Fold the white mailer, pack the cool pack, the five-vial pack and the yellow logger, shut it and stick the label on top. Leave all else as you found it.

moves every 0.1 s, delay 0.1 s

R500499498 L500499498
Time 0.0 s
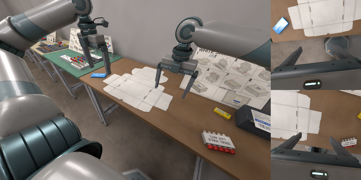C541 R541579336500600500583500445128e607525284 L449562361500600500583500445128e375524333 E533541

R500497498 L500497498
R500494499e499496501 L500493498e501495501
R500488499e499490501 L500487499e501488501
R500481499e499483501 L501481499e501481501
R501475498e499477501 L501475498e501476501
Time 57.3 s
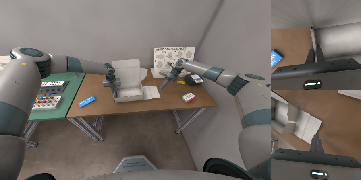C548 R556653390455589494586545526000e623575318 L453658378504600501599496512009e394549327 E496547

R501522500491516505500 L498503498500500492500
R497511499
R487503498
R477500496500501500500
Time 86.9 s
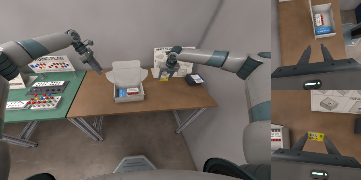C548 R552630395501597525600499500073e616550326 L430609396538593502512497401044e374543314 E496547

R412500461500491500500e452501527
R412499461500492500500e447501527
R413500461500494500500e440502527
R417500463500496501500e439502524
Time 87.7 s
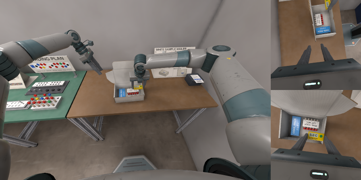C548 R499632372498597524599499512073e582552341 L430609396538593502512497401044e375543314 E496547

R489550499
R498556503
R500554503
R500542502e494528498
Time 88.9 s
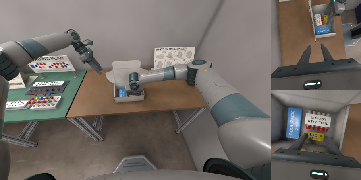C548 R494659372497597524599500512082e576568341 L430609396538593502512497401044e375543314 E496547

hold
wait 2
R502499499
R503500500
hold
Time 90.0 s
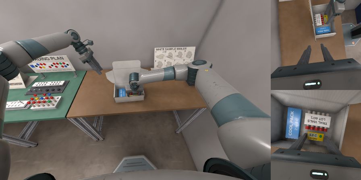C548 R495659372497597524599500512082e577568341 L431609396538593502512498401044e375543314 E496547

R501463499 L529533498
R501455499 L530534500502500500500e513516510
R502449499 L523524501
R505448500500499500500e505469501 L513512500
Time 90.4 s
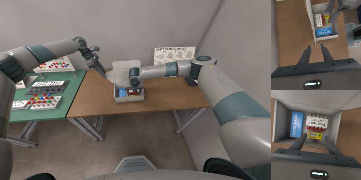C548 R495646373497597524599500512082e579561341 L439620396538593504512499401044e377547316 E496547

R513451503499491500500e516468498
R522456506497482500462e527472494 Le504502503
R533465509496472500500
R541473511496466501500
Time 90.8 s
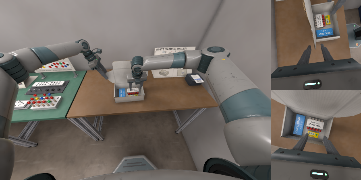C548 R501631374493597522596500528044e587551340 L440621396538592504512500401044e378548317 E496547

R546479514497463501500
R548482514498461502500
R548483514499461503500
R548483514500461504500
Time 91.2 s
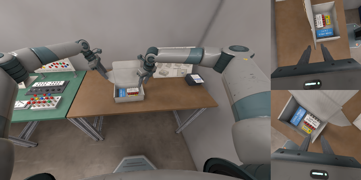C548 R515624379484598514576504565044e603549333 L440621396538592504512500401044e377548317 E496547

R548483515501461504500e536502481 Le504503503
R546483516502461505500e530503483
R541481522503462506500e518503489
R532480529504462507500e505505497
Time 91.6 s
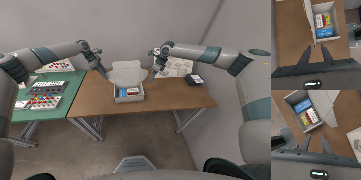C548 R531620385474596505540506591044e614551327 L440622396538593504512500401044e377548317 E496547

R518479537505462507500e487506508
R503479542506463508500e471506517
R489484543505470507500e456506525
R479493540505478505500e450505526
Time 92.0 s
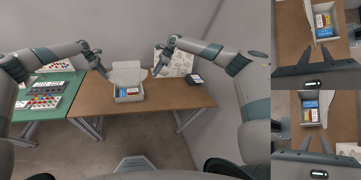C548 R534613398464593497500503600044e608552330 L440621396538593504512500401044e377548317 E496547

R473507528503487503500
R471517516
R473523505
R478523500
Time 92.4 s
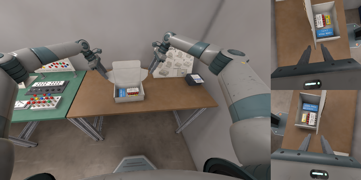C548 R526616406462592495488501599044e597554336 L440621396538593504512500401044e377548316 E496547

R486516498
R493508498501500500460 L500499499500500500460
R498501499501500500460 L500499499500500500460
R500499499501500500460 L500499498500500500470
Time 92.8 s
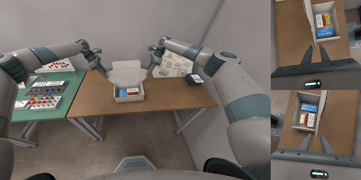C548 R522621406462593495488500599012e594557337 L440621396538592504512500401002e377548316 E496547

R500499499500500500488 L501499498
hold
hold
R500499498500502500500 L501499498500499500500
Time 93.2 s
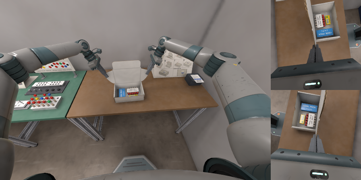C548 R522621406462593495488500599002e594557337 L440621396538592504512500401002e377548316 E496547

R500499494501510500500 L502499494500491500500
R500499489501520500500 L503499490501480500500
R499499484501530500500e530494487 L505499485501470501500e482483485
R498499480502537500500e532491486 L507499482502463500500e482476484
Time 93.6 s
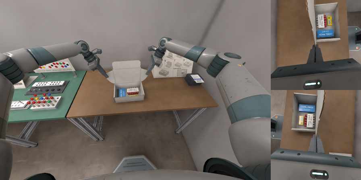C548 R522621404462593503506499600002e601556334 L441621394536592512529501404002e372546313 E496547

R496500479502540501500e527489487 L509500481502460500500e488472487
R494500480502540501500 L511500482502460500500e495474492
R492500481501539501500 L512500483501460499500e503475498
R490500482501538501500e502496499 L514500484501461499500e507484503
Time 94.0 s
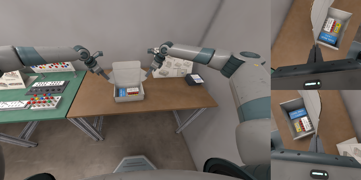C548 R520621398467592522549497587002e610552330 L444621389527592529568503427002e368537309 E496547

R489501483502538502500e496511502 L515501486502462499500e508501507
R488502484503538502500e491527504 L516502487503462499500e509520511
R486502484504541503500e482540507 L518502488504459498500e512538515
R484503485505544504500e473538511 L520503489505456497500e522539522
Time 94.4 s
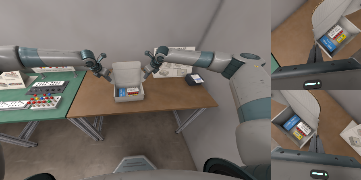C548 R516621392478590537582497557002e609558331 L449621384513590542593503464002e371539311 E496547

R483504487507544505500 L520504491508457496500
R484506488509540506500 L518506492511461496500
R490510486515528507500 L513510489517472497500
R496514484522517506500 L509514485523483499500
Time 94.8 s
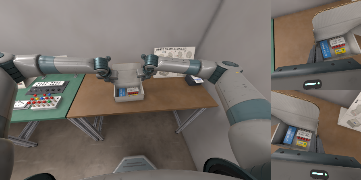C548 R511623388493584554599499515002e599568334 L455624382495584554600501509002e379549318 E496547

R501519482527507505500 L505519482528493502500
R502522482530503504500e506544486 L503522481530497503500e509546505
R503523484530501504500e505546484 L501523484530499504500e512549503
R503523487529500503500e502545484 L501523487528500504500e514549502
